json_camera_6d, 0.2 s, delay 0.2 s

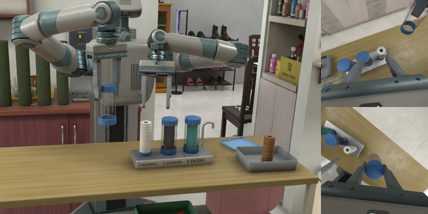R -175 -45 1330, -3 96 28, -75 16 -64, 57. L -17 -8 1475, -2 96 -30, -100 -3 -3, 76. Camera 607, 4 -96 -28
{"right": {"position": [-0.175, -0.045, 1.330], "rotation": [0.658, 0.232, -0.717, -0.752, 0.161, -0.639], "gripper": 0.057}, "left": {"position": [-0.017, -0.008, 1.475], "rotation": [0.034, -0.295, -0.955, -0.999, -0.033, -0.025], "gripper": 0.076}}

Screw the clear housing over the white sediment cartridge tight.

{"right": {"position": [-0.094, -0.061, 1.378], "rotation": [0.924, 0.141, -0.355, -0.380, 0.245, -0.892], "gripper": 0.047}, "left": {"position": [0.079, -0.016, 1.496], "rotation": [-0.225, -0.329, -0.917, -0.952, -0.124, 0.278], "gripper": 0.076}}
